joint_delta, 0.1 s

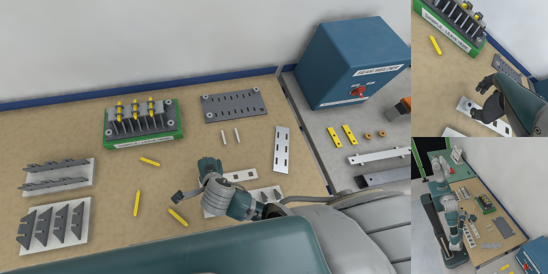R joints -11 31 -53 129 -23 -78 61, 283 -42 68, -1 -1 -100, 100 0 -1, 41, tips 15 19 124, 23 75 126, 6 75 125, -10 40 66, -21 39 60. Torso joints 892. Base. Head -10 64. Camera 111 -14 742, 43 -7 -90, -17 -98 0

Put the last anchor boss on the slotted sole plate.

R489500492492485510511501t500500500m500500500r500500500l500500500 E500499
